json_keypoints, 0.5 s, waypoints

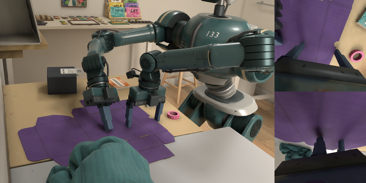R 536 50 818, 8 63 -77, -95 -18 -25, 0. L 412 67 814, 1 -8 -100, -99 11 -2, 102. Base. Camera 964 718 1275, -57 -72 -39, -80 60 7
{"right": {"points": [525.6, -26.0, 910.0, 545.2, 51.6, 820.0, 526.1, 48.1, 815.1]}, "left": {"points": [410.4, 76.4, 933.4, 351.0, 74.1, 812.7, 472.0, 60.2, 814.9]}, "base": [0.0, 0.0, 0.000]}

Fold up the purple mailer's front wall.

{"right": {"points": [524.4, -25.0, 899.3, 543.0, 51.4, 808.0, 522.8, 47.5, 803.1]}, "left": {"points": [418.1, 123.2, 929.9, 359.6, 76.8, 818.3, 479.4, 65.5, 825.3]}, "base": [-0.1, -0.2, 0.000]}
